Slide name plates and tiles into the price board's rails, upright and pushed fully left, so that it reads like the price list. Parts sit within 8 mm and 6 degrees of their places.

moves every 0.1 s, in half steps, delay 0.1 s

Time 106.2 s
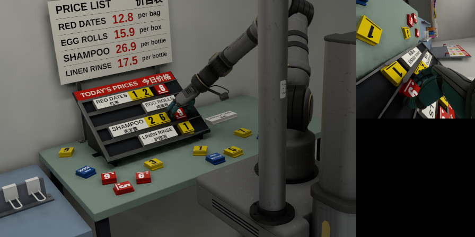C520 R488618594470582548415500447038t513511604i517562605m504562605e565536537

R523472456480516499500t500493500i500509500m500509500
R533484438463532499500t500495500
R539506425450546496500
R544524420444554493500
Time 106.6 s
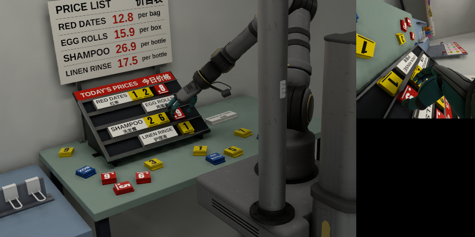C520 R491615588474587543411496454050t513507604i517570605m503570605e566531531

R544540420443558488500
R543550422446560485500
R537560431452556484500
R529564439461548484500
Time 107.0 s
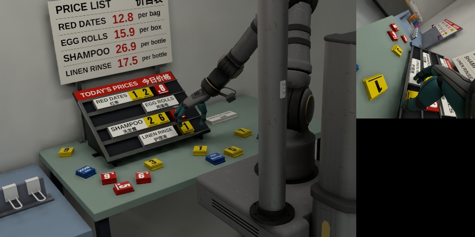C520 R498619575487597522402491483053t513506604i517572605m503572605e564525523

R520558460472532487500
R511546478483518492500
R504528491
R500514498499502498500
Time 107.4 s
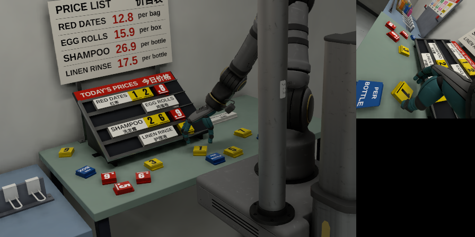C520 R504631564499600501401499512053t513506604i517572605m503572605e562525524

R500504500
hold
hold
R502512500500502500500t500504500i500496500m500497500
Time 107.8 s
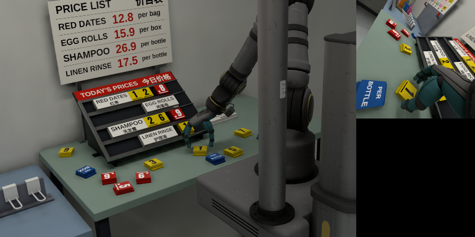C520 R504633564500600500401500513053t513506604i517572605m503572605e562526525

R502524500t500506500i500494500m500495500
R502526500
R500518500t500505500i500495500m500495500
Rt500504500i500495500m500495500
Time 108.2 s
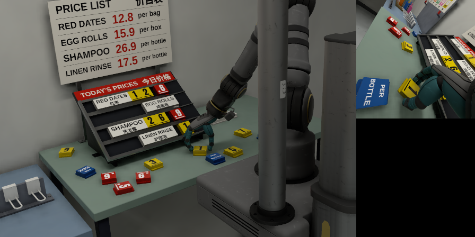C520 R504636564500600500401500514044t513511604i517567605m504568605e564528527

Rt500504500m500495500
Rt500504500i500496500m500496500
Rt500499500i500501500m500496500
Rt500505499i500498500m500499500
Rt501511498i500494499m500498499
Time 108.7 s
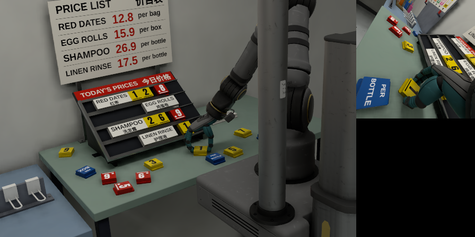C520 R504637564500600500401500514037t513513605i517563605m504563605e564528528

R501490502t501517497i500490498m500497499
R501470504t501515498m500496499
R500446518505492503500t501515498i500490499m500494499
R496426542515480508500
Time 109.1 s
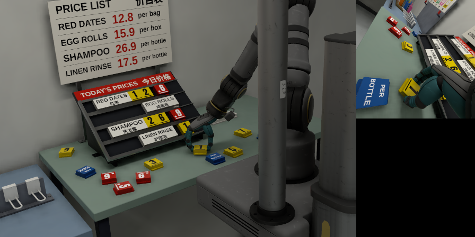C520 R504635564500600500401500514035t513515604i518563605m504563605e564527527

R493416570525468514500i500490498
R492412593533458516500
R491416607539452516500
R489422615544448513500
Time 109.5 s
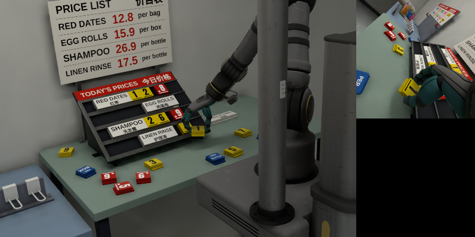C520 R503621574493599512400493498035t513515605i518562605m503563605e563525523

R488430620549448512500
R487436624551448508500
R486452620550454506500
R486474608544462504500
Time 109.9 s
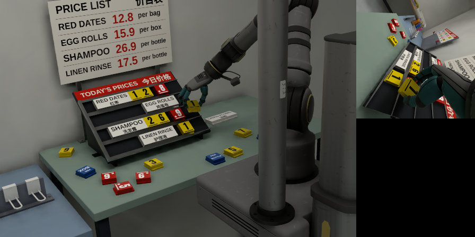C520 R500608595479592534407491465035t513515605i518562605m503563605e566530530

R488496584533474502500
R491510553518486500500
R492512527508494500500
R496508509
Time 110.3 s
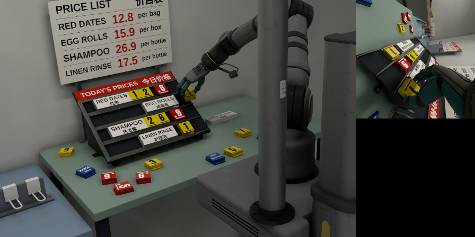C520 R498606611470583547415499447035t513515605i518562605m503563605e566538539

R498504501502500500500
R500500500
hold
hold
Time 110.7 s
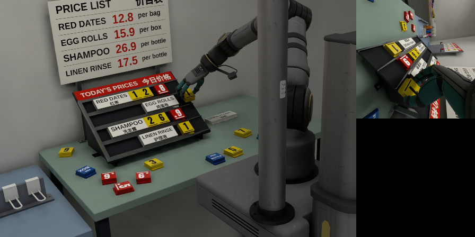C520 R497607612469582548416500446035t513515605i518562605m503563605e565540540

R496512507
R491522512
R484522506
R479514495
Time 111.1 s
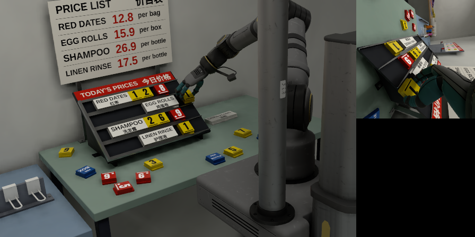C520 R496609613469582548416500446035t513515605i518562605m503563605e565541542

R466508479498500500500
R452506468
R443504464
R443502464
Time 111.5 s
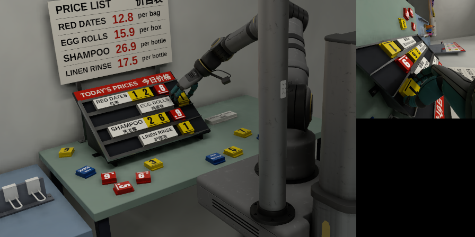C520 R491610610469582548416500446035t513514605i518562605m503562605e563541542

R457502475
hold
hold
hold
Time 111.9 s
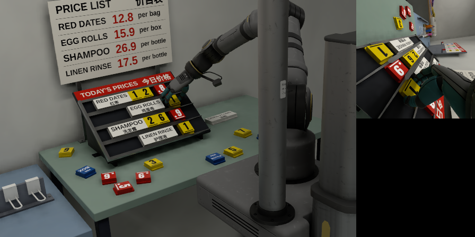C520 R484610606469582548416500446035t513514605i518562605m503562605e561539541

hold
R493502496t501512498i499494499m500497499
R487502493t500504500i500498500m500499500
R485500492t500499500i500501500m500501500
R488496491t500499500m500501500
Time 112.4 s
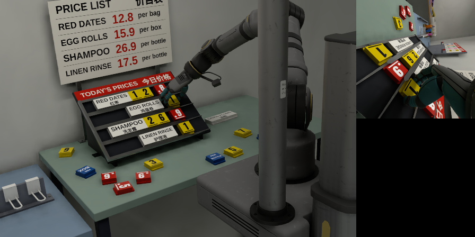C520 R483610605469582548416500446036t513514605i517562605m503562605e560539541

R499484485498500500500t500499500i500502500m500502500
R520472478497500497500t500498500i500503500m500503500
R559474475488496491500t500495500i500506500m500506500
R594490475479494483500t500493500i500508500m500508500
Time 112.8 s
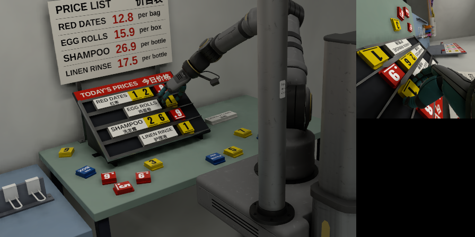C520 R483608603470583547416500446040t513512605i518564605m503564605e561537539

R624512480473490477500t500495499
R638530484467490474500
R643544487465488473500t500499500i500502500
R644554489463488473500
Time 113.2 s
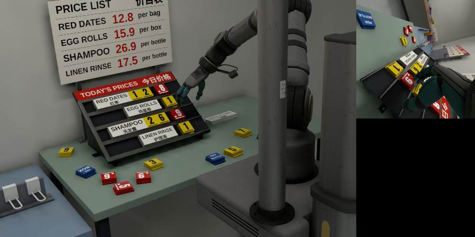C520 R502609598478591534418502442053t513506604i518572605m503572605e564534536

R642562491465488473500
R638568490465490473500
R622574490469490476500
R600574493472492479500
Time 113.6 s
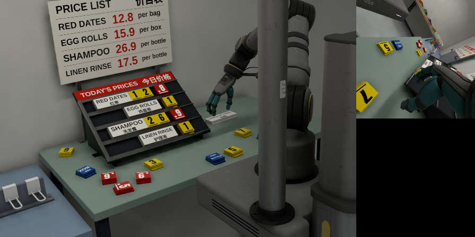C520 R526619596490599514423501437054t513505605i518572605m503572605e568540540

R569566496481494485500
R540552497490496491500
R517532498
R504516499
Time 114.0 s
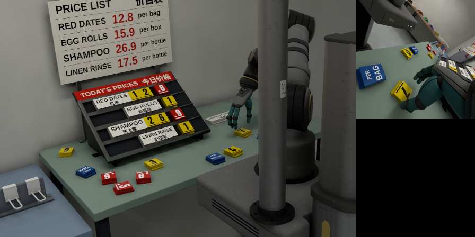C520 R540630594499600501425500433054t513505605i518573605m503572605e570548545

hold
hold
hold
R500512500t500502500i500496500m500497500
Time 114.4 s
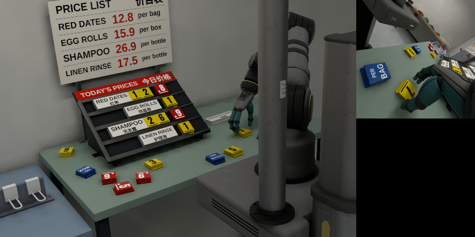C520 R541633594500600500426500433054t513505605i518573605m503572605e570549546

R500522500t500504500i500494500m500495500
R500524500498500500500
R500516500t500504500i500495500m500495500
R500508500t500504500i500495500m500495500
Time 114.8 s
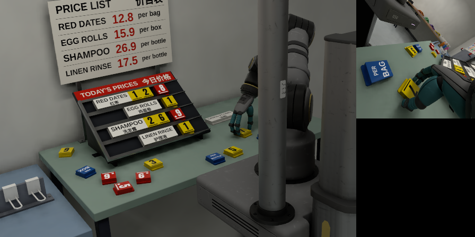C520 R541635594500600500426500433047t513508605i518568605m503568605e570551547

Rt500504500i500495500m500495500
Rt500504500i500495500m500495500
Rt500504500i500495500m500495500
Rt500499500i500501500m500495500
